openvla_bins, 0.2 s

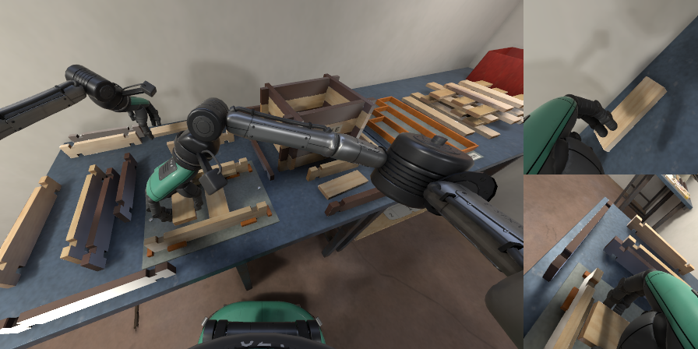R -173 77 388, -1 64 77, -94 26 -22, 42, tips 16 18 124, 24 74 125, 6 75 125, -10 43 56, -22 42 51. L -368 -155 599, -1 63 78, 15 77 -62, 58, tips 15 -10 125, 24 -83 125, 7 -83 125, -10 -40 66, -21 -40 59. Base. Head 0 41. Camera 421, 0 -65 -76

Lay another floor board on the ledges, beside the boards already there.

128 128 128 128 128 128 72 128 128 128 128 128 128 128 128 128 128 128 128 128 128 128 128 105 159 130 109 108 155 128 128 128 128 128 128 128 128 128 128 128 128 128 128 128 128 128 128 128 128
